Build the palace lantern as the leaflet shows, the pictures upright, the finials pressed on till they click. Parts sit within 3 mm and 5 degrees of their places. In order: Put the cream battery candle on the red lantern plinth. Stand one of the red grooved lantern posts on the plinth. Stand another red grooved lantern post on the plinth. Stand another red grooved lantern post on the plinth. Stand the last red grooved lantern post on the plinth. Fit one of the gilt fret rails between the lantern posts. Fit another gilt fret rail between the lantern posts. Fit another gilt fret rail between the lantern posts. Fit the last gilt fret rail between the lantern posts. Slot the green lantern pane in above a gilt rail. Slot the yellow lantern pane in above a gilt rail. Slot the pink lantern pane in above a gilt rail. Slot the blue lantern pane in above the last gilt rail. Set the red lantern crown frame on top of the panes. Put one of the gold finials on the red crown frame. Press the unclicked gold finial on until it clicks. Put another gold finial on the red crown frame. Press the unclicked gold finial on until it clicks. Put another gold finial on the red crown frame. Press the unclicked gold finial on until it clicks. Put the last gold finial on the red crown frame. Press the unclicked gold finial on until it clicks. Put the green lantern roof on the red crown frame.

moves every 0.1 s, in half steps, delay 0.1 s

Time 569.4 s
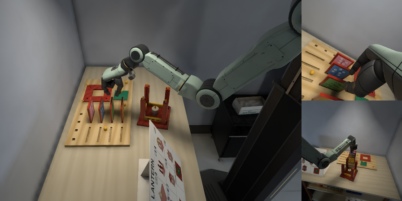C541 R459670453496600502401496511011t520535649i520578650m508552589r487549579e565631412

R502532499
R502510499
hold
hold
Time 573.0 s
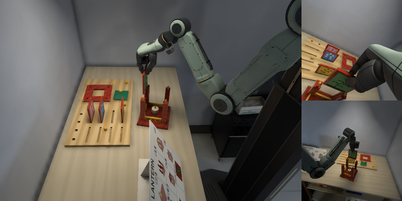C541 R501639460494600503405494530000t519545649i522568651m508554578r487551569e584638409

R502520499501500502500
R501516502
R500512500
R500512500
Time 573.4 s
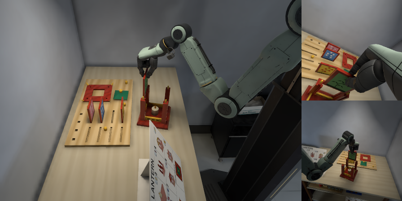C541 R501643460493600503405493531000t519545649i522568651m508554578r487551569e587639407

R500512500
R500508500t502507498
hold
hold
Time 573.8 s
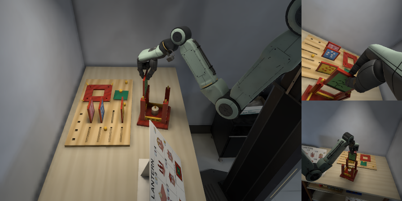C541 R501645460493600503405493531000t520545649i522568651m508554578r487551569e587639406

hold
R499524498
R499550498
R500566500
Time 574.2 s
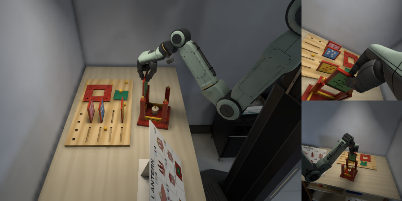C541 R501651460493600503405493531000t520545649i522568651m508554578r487551569e589640404

R502572499
R502574499
R500572500
R500558500
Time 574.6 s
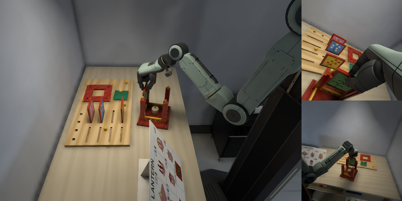C541 R501669460494600503405493530000t520545649i522568651m508554578r487551569e595642400

R500540500
R500520500
hold
hold
